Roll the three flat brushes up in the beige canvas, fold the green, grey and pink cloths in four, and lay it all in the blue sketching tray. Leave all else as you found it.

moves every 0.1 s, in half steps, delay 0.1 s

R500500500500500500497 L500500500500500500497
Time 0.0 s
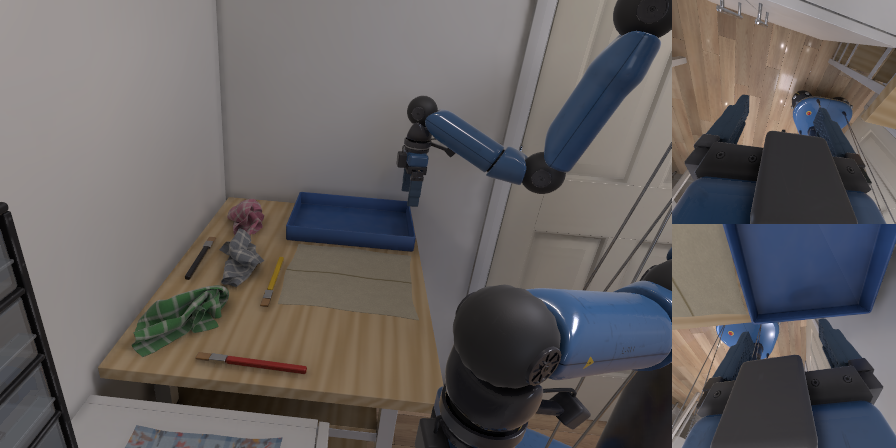C527 R559614528500600500500500600094e627579494 L536612316500600500500500600094e605568352

R498500494500496500500 L499500504
R494500485500492500494 L499500511500500500494
R489500474500488500500 L496500518
R487500466500484500491 L495502522500502500491
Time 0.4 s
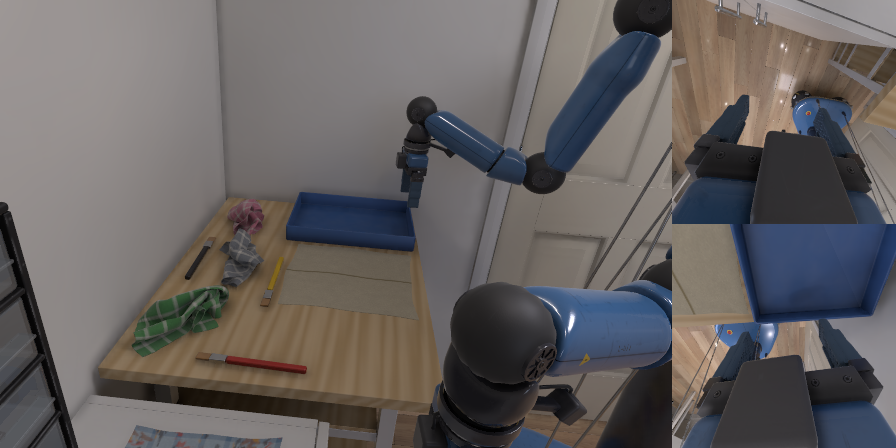C527 R558614526500600500496500600089e627579494 L535612317500600500500500600090e605568353

R485502460500480500500 L494504526
R482502453500476500497 L494504531500500500497
R480502447500474500500 L492502533500500500500
R477502444500472500497 L493502535500502500497
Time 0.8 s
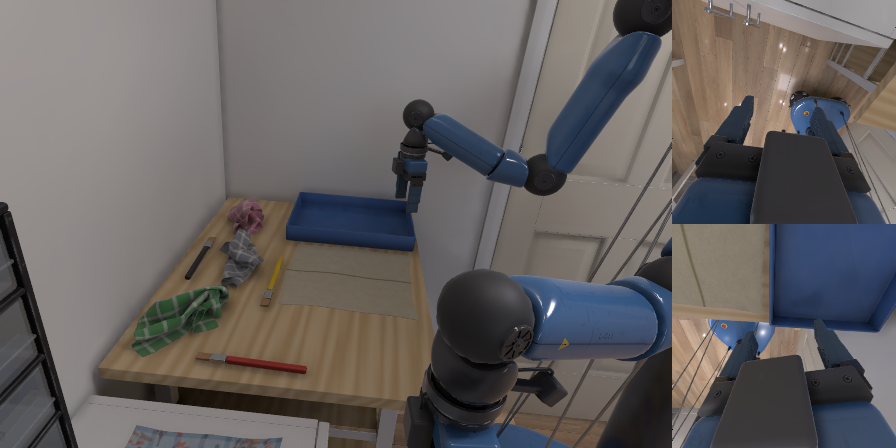C527 R554614516500600500480500598082e627579492 L534613324500600500501500600082e605569355

R476502440498470501500 L492502539
R475502436498468501500 L490504542
R473502435500466500500 L491504544500502500500
R472502431500466500495 L491504544500502500495
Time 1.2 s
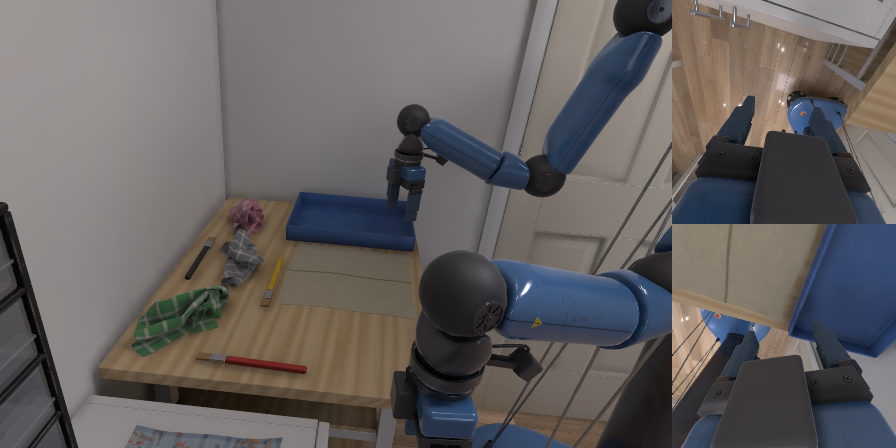C527 R549615503500600500457500590079e625579488 L532613332500600500502500600079e605569359

R473504429498464501500 L489504546
R471504429498464501496 L487506547502502499496
R471502427500464500500 L489506546
R471502427500464500500 L490504548500502500500
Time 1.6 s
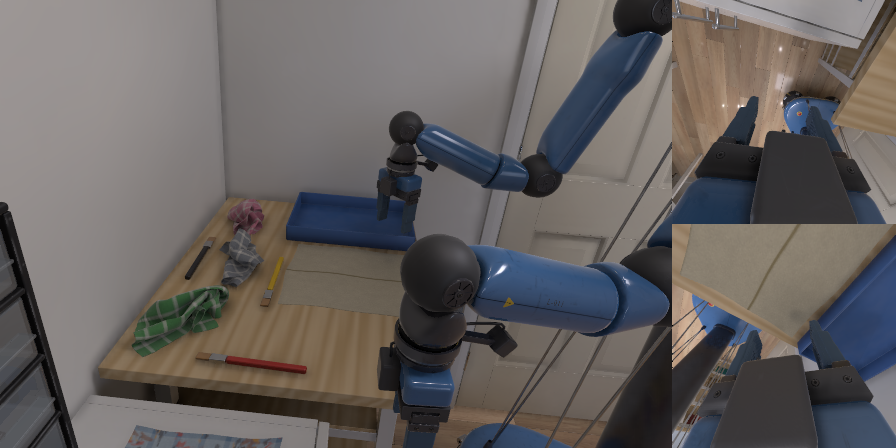C527 R543616487500600500434500575070e620578485 L529615343500600500504500600070e605570363

R471502427498464501500 L490504548
R473504429498464501495 L489504546501502502495
R473502430499464502500 L489504544
R472502433501466502497 L489502544500502500497
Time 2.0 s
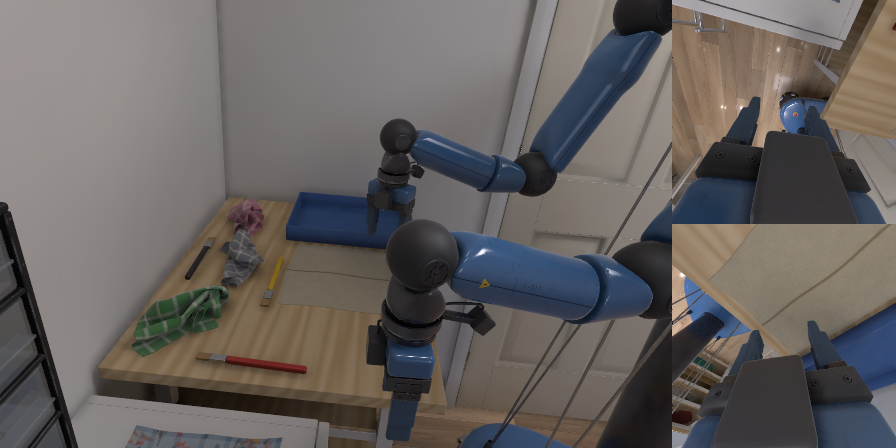C527 R537617471500600500416500554065e615575480 L527616353500600500505500600065e604570367

R475502434500468500500 L490502542
R476502438498470501497 L490504540500502500497
R477502444498472501500 L491504537
R478502448500472500497 L493502535502502499497
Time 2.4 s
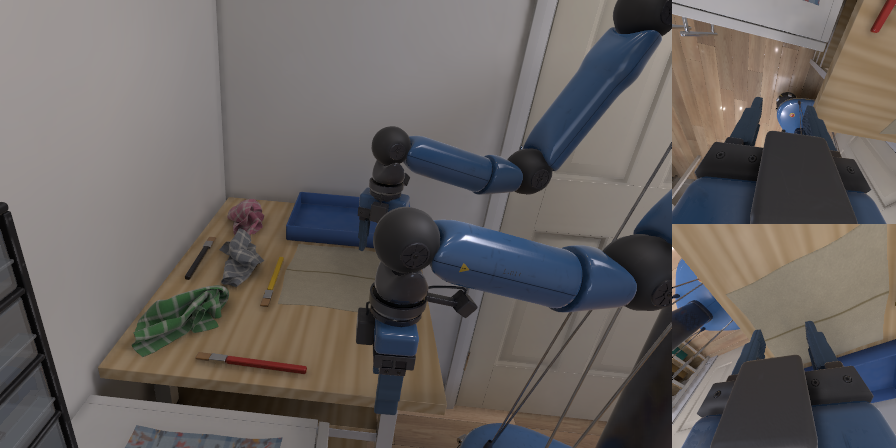C527 R531617457500600500405500532059e609572474 L524617362500600500506500600059e603570370

R481500451500476500500 L494502533
R484500457500478500497 L495502528500500500497
R486500464500482500500 L495502522
R489500472498486501497 L496502518501500502497
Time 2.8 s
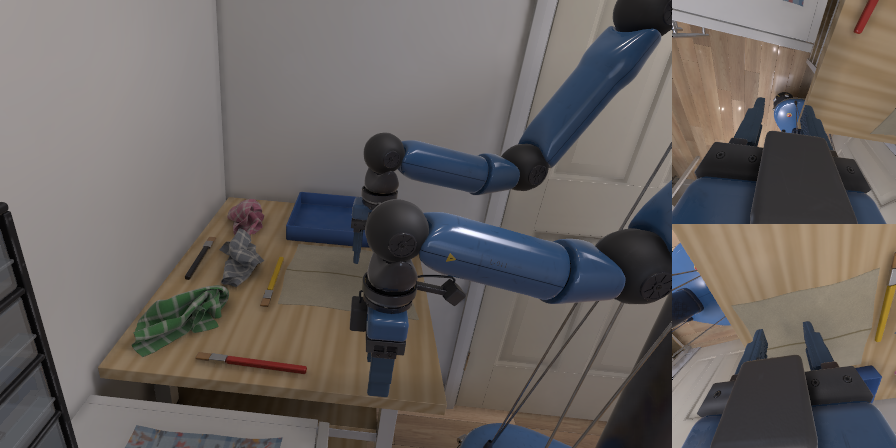C527 R527618446500600500401500514053e603568469 L523617369500600500507500600053e602569373

R492500479498490501500 L497500513
R495500487500492500500 L499500511500502500500
R498500492
R499500498
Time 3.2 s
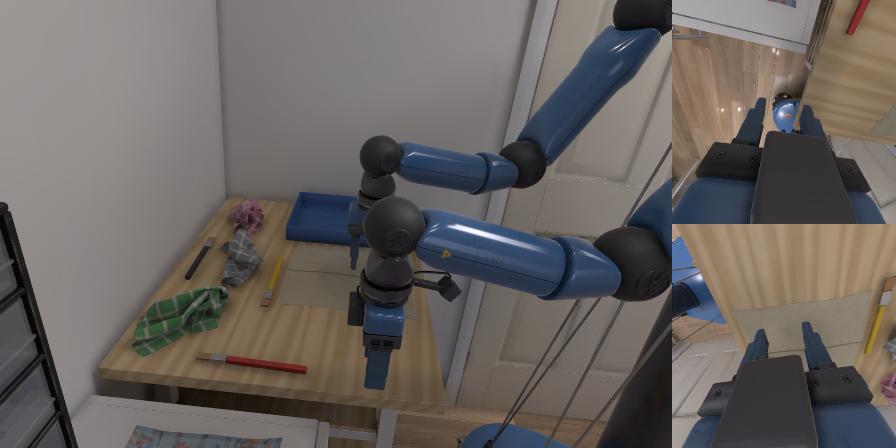C527 R525618442500600500400500507050e601566467 L522618372500600500507500600050e602569374

L500498500
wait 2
B501499500
B505497500
B509495500
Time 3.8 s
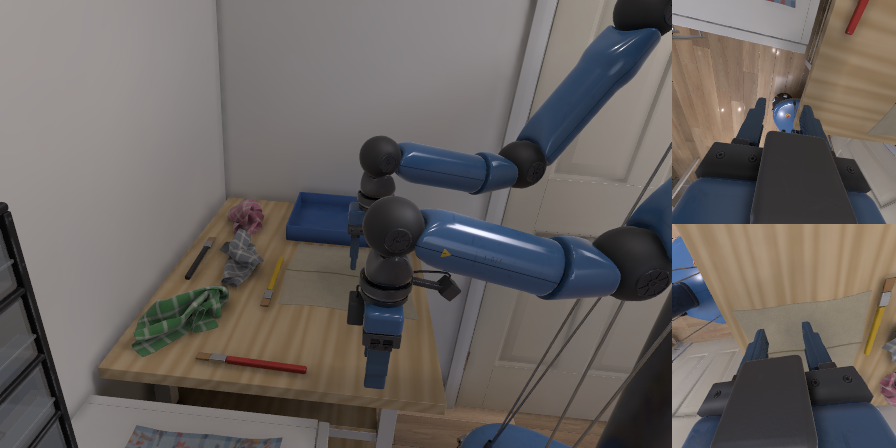C527 R525618442500600500400500507050e600566467 L522618372500600500508500600050e601569374

B514493500
B518490500
B522488500
B524486500
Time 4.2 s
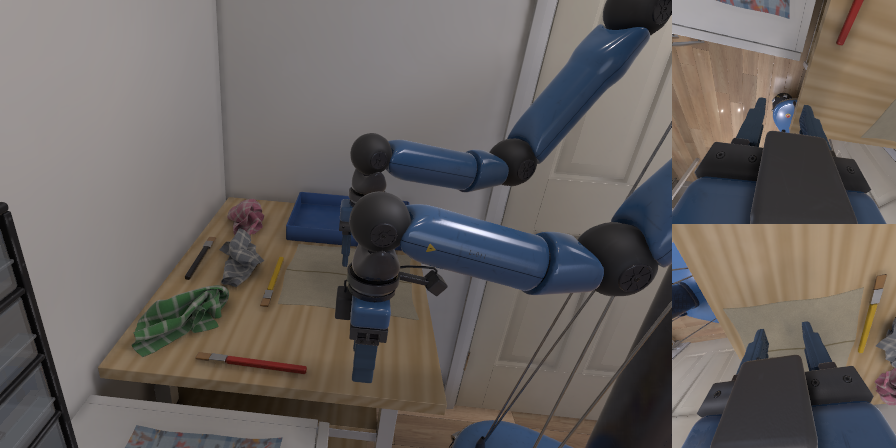C527 R520617445500600500400500507050e595566470 L517617374500600500508500600050e596569377

B527485500
B529484500
B531483500
B532482500
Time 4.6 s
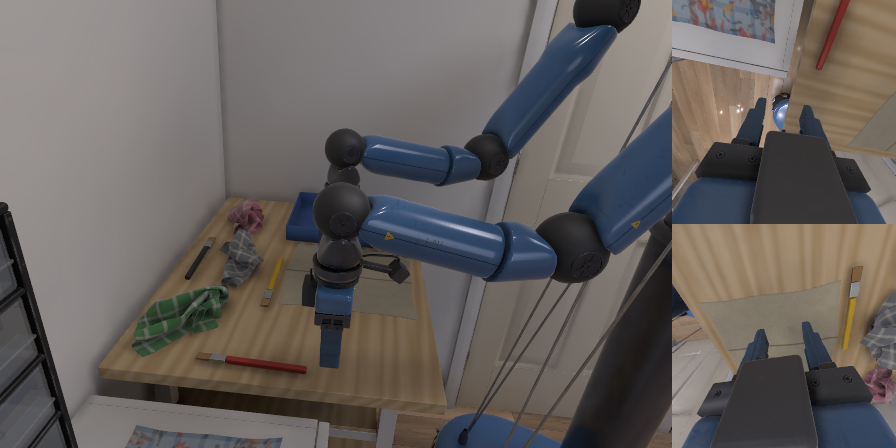C527 R508618452500600500400500507050e583566477 L505617381500600500508500600050e584569384

B532482500
B531483500
B530483500
B529484500
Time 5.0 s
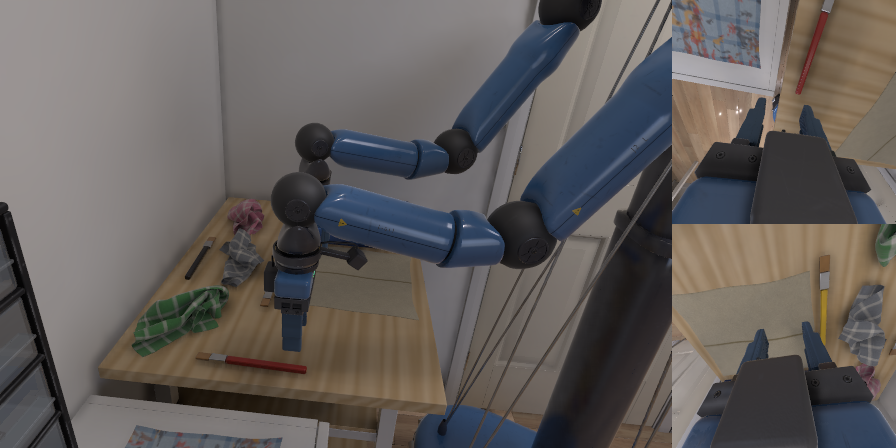C527 R493618460501600500400501507050e569566485 L490618389500600500508500600050e570569392

B527485500
B524487500
B520489500
B516491500
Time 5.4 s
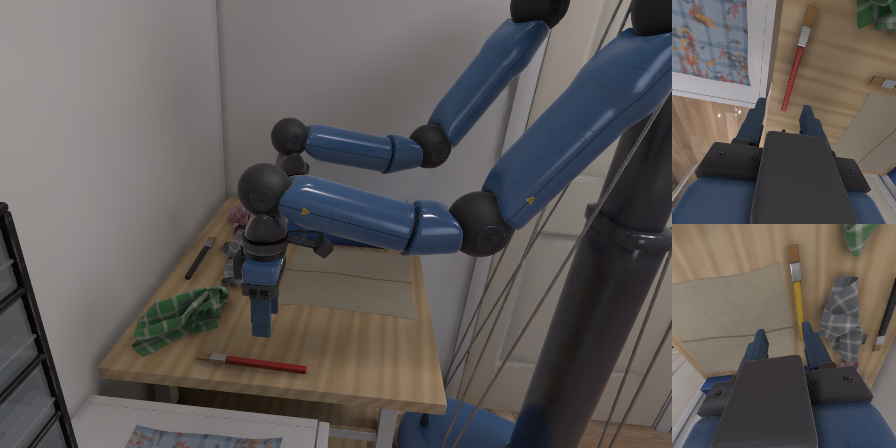C527 R481618467501600500400501507050e557566491 L478618396500600500508500600050e558569398

B512493500
B508495500
hold
hold
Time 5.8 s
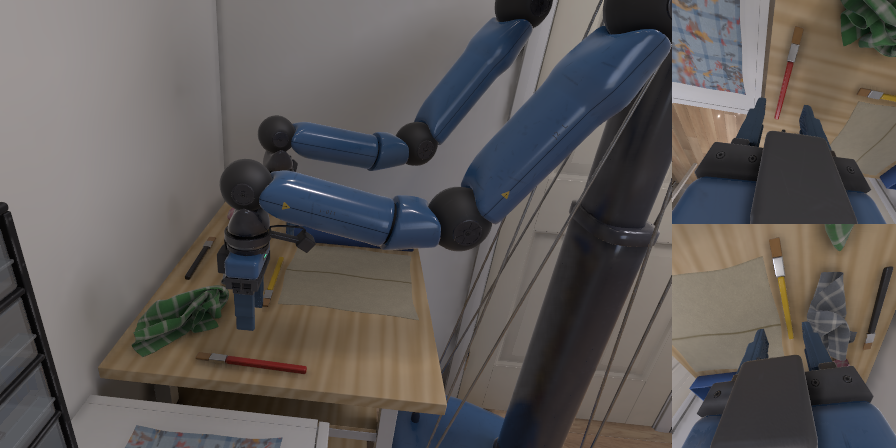C527 R475618470501600500400501507050e551566495 L472618399500600500508500600050e552569402

hold
hold
hold
hold
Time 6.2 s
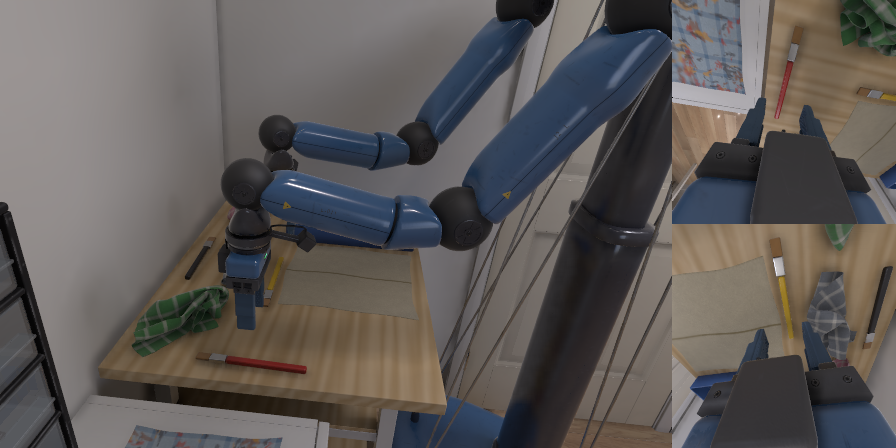C527 R476618470500600500400500507050e551566495 L473617399500600500508500600050e552569402

R498514499500500500496 L499514502500500500496
R499528496500500500491 L500528500500502500492
R498538492 L500540500500504500500
R497548490500502500487 L500548500500504500488
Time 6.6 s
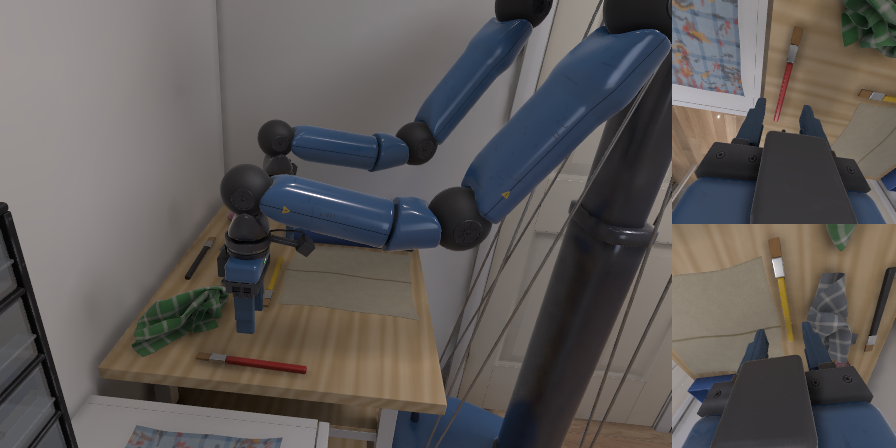C527 R475621469501600500400501507050e551566494 L473621399500600500508500600050e552569402

R496554491 L500554500500504500500
R496556491501500502495 L498558501500504500496
R496554491499500502500 L499554502500504500500
R498548492498502501496 L499548502500504500496
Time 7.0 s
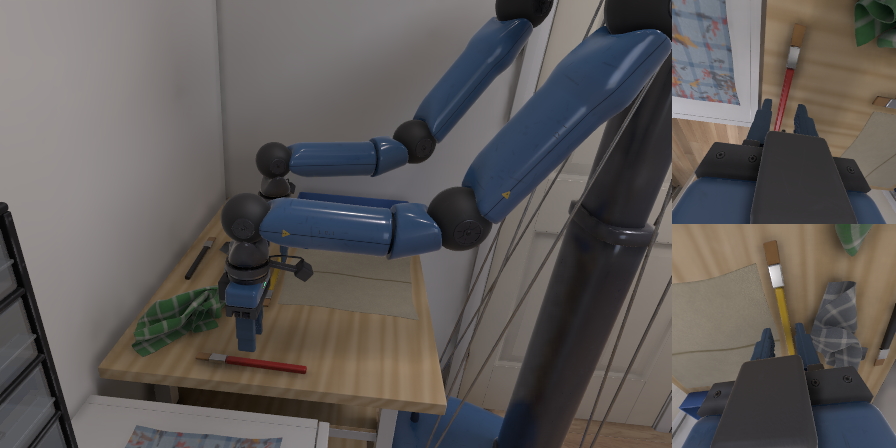C527 R475632467500600500400500508032e549565493 L472633399501600500511500599034e552569402

R498534494 L500534500
R498522494 L500522500
R499510496 L502510499
L502502499
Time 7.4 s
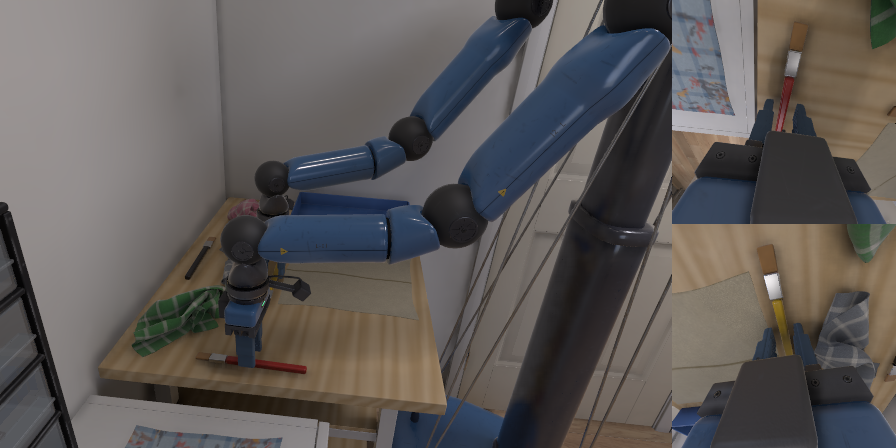C527 R474641466500600500400500509028e547563492 L472641400501600500513500599030e550568402

hold
R502500501
hold
hold
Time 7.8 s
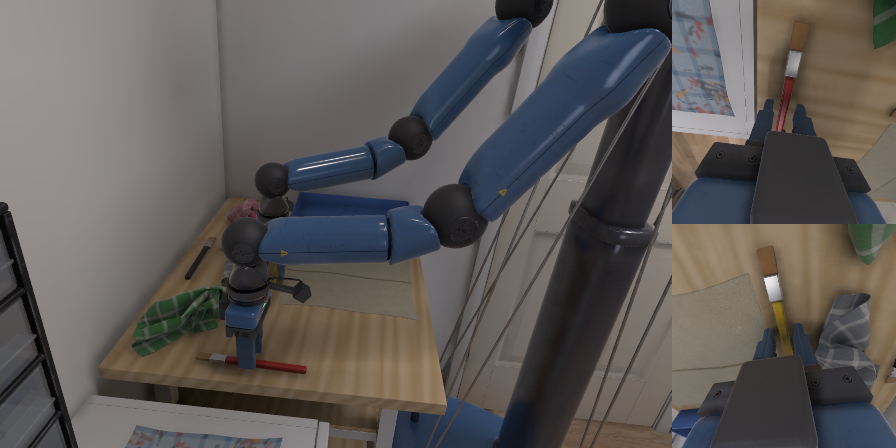C527 R474641466500600500400500509028e547563492 L472641400501600500513500599030e550568402

R500500500 L500500500
L500502500
R500502500 L500502500
R500504500 L500504500
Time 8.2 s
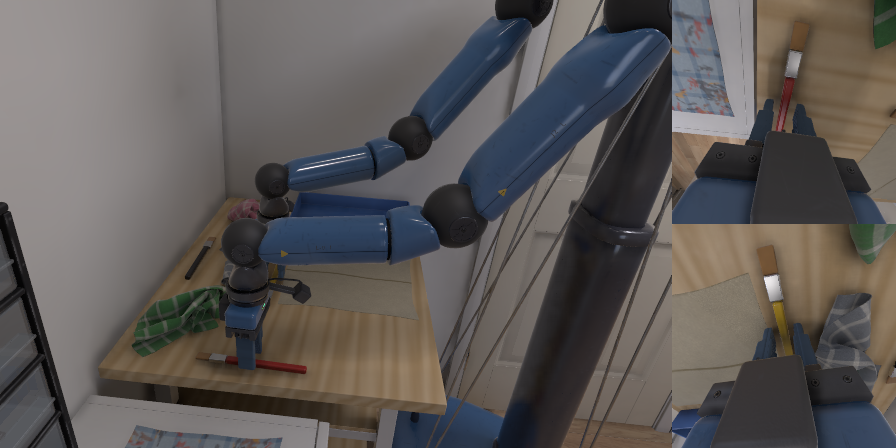C527 R474642466500600500400500509028e547563492 L472642400501600500513500599030e550568402

R500506500 L500504500
R500506500 L500504500
R500506500 L500506500
R500506500 L500508500
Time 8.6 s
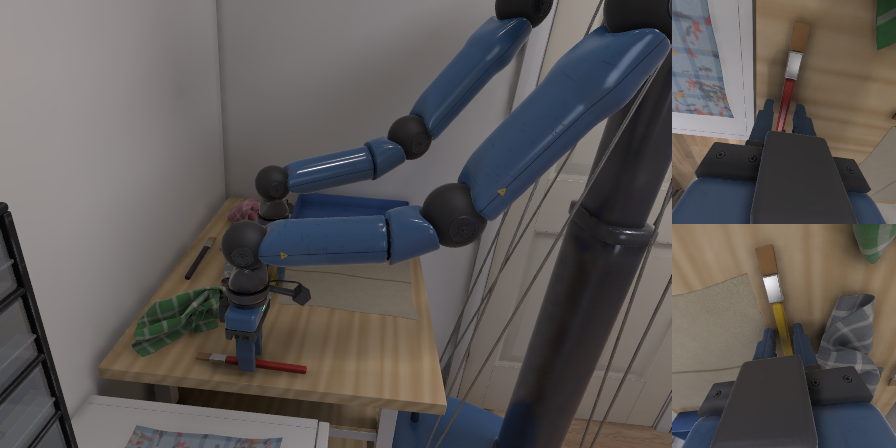C527 R474643466500600500400500509028e547562492 L472643400501600500513500599030e550567402

R500506500 L500508500
R500506500 L500506500
R500506500 L501506502
R500506500 L501506502
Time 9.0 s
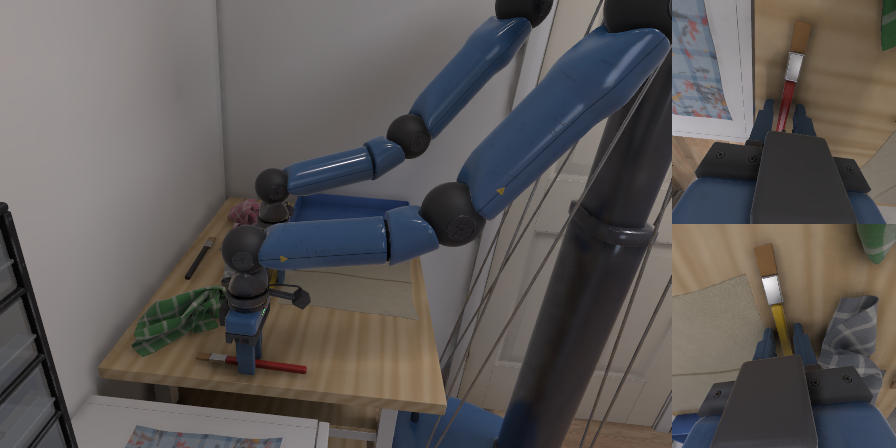C527 R474645466500600500400500509028e546562492 L472645400501600500513500599030e549567402

R500506500 L500506500
R500508500 L500506500
R500500500 L500500500
hold
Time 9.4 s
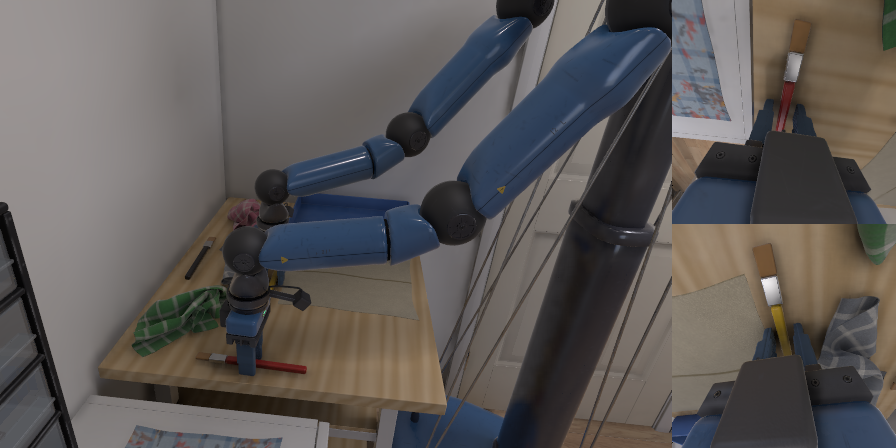C527 R474645466500600500400500509028e545561491 L472645400500600500513500599030e549567402

hold
hold
R502500499
hold
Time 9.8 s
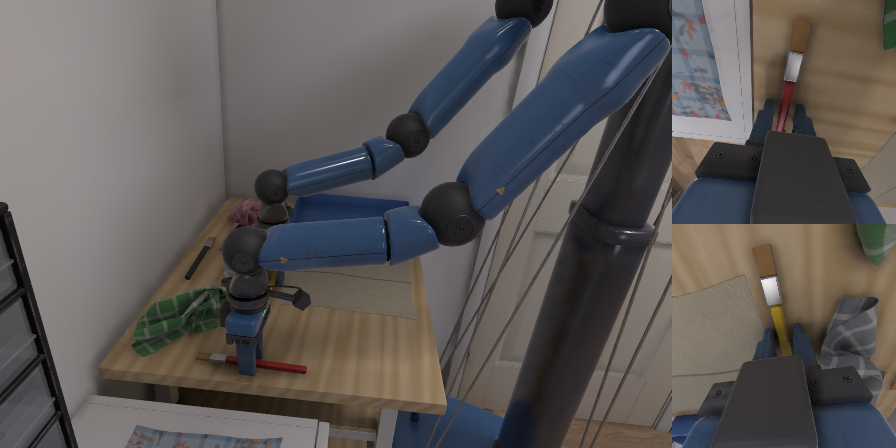C527 R474645466500600500400500509028e545561491 L472645400501600500513500599030e549567402

L499498498
R502498499 L501498498501502502500
R502496499502498501500 L501496498
hold
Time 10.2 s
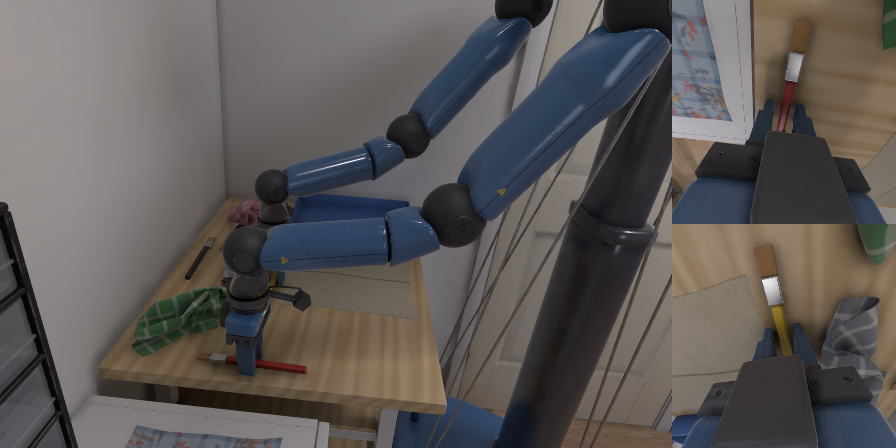C527 R474645466500600500400500509028e546562491 L472645399500600500514500599030e550567402

R500498500500500500500
R500500500500500500494 L501500502500500500494
L501500502
hold
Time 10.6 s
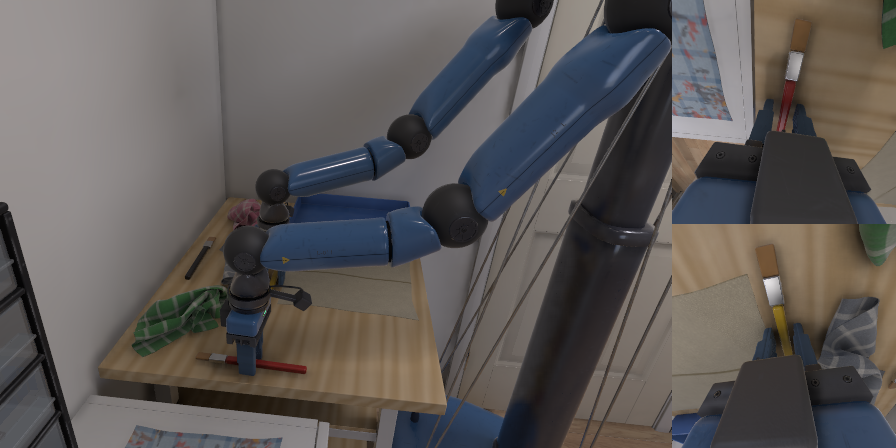C527 R474645466500600501400500508028e546562491 L472645399500600500514500599030e550568402

hold
R500498500500500500494 L502500499500500500494
hold
R500498500500500500494 L500498500500500500494
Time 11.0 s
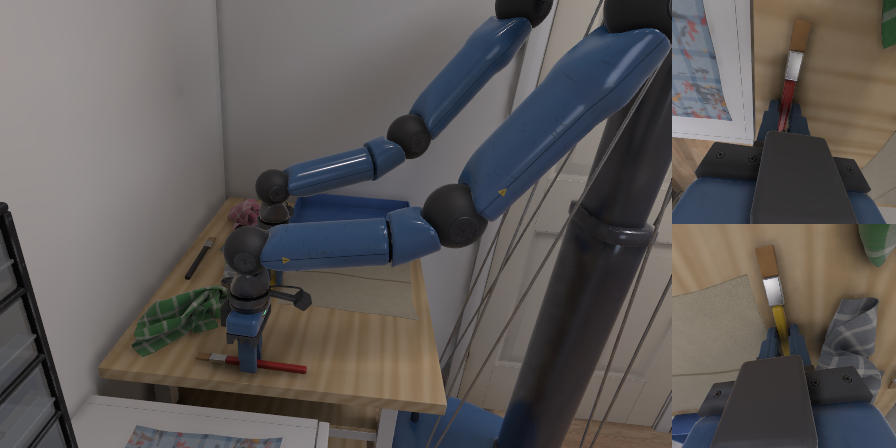C527 R474645466500600501400500508018e546562491 L472645399500600500514500599018e550568402

hold
R501500502500500500496 L500500500500500500496
hold
R500500500500500500496 L500498500500500500496
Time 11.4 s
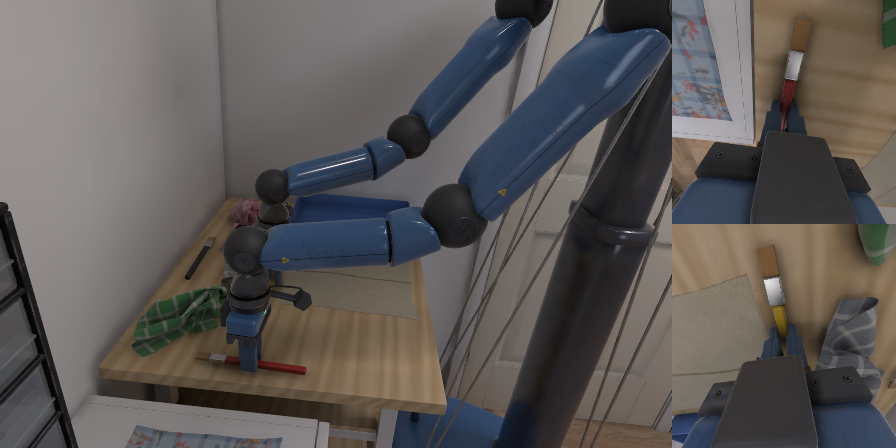C527 R474644466500600501400500508012e546562491 L472645399500600500514500599012e550568402

hold
L500500500
hold
hold
R502490501 L502488499
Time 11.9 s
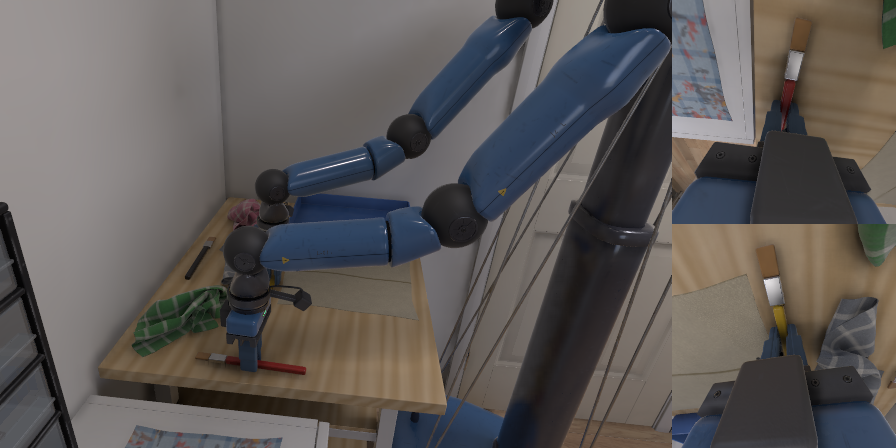C527 R474644466500600501400500508012e546562491 L472645399500600500514500599012e550568402

R504480501 L504478499500502500500
R507476502 L504472501500504500500
R509478502 L506472500500506500500
R511484503 L507478502500510500500
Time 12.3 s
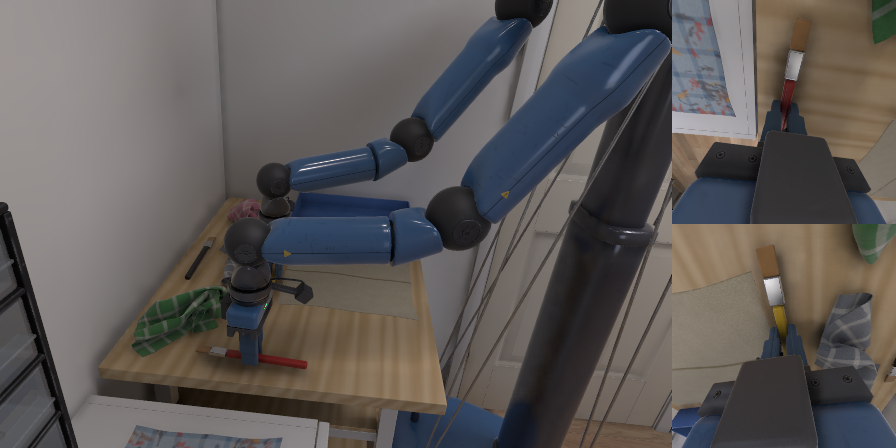C527 R475641466500600501400500508012e548563492 L473640399500600500516500599012e552569402

R512490505 L509486502500512500500
R515494509 L511488503500516500500
R517494510500502500500 L512490507500520500500
R519494509 L515490509500526500500
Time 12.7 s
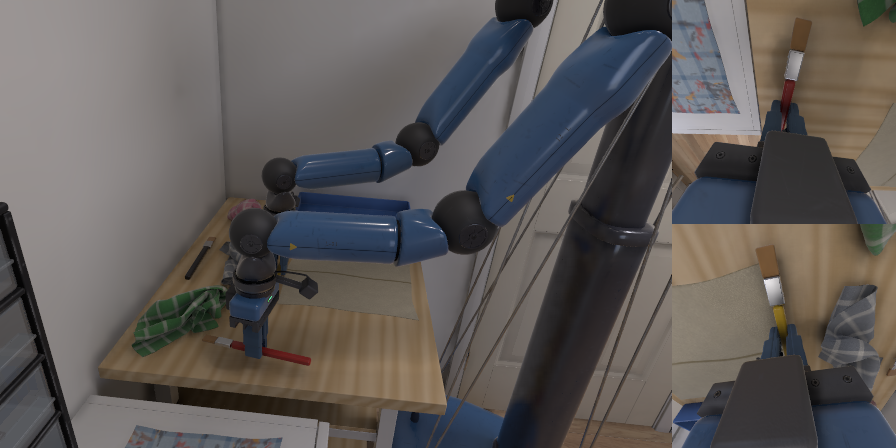C527 R478638467500600501400500508012e552566493 L475637400499600500526500596012e554570402

R521496511 L519490509500530500500
R524496512 L519490509500530500500
R524496512 L520492511500532500500
R522498513 L521494511500534500500
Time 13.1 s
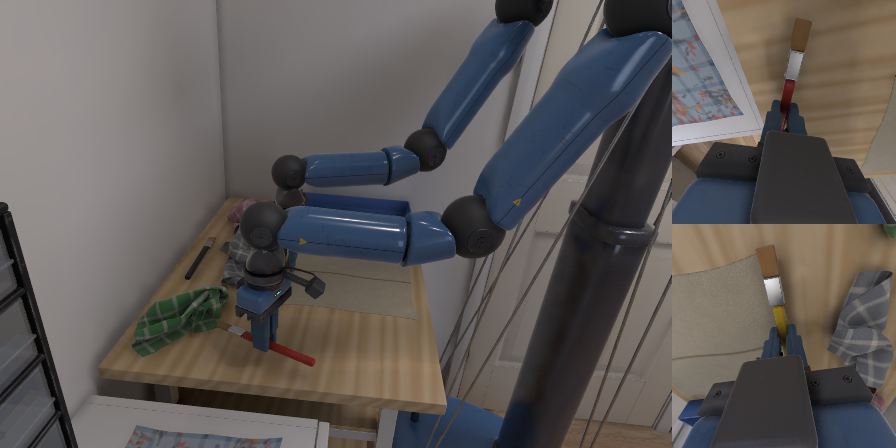C527 R483638470500600501400500509012e557570496 L479635402499600500547500588012e558572403

R522498513 L520496511500534500500
R521498511500502500500 L520498511500532500500
R519500509 L520498511498532501500
R517500508 L520498511498530501500
